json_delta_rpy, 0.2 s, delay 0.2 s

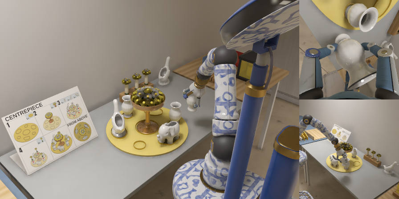R 465 -397 187, 34 -27 -90, 70 -57 44, 62, tips 0 -38 146, 36 21 146, -33 18 146. Base. Camera -332 894 1130, 55 -64 -53, -75 -66 1

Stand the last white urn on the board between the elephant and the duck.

{"arm": {"position": {"x": -7.3, "y": 48.7, "z": 15.1}, "rotation": {"roll": 0.1, "pitch": 0.1, "yaw": 3.1}, "grip": 0.33}}
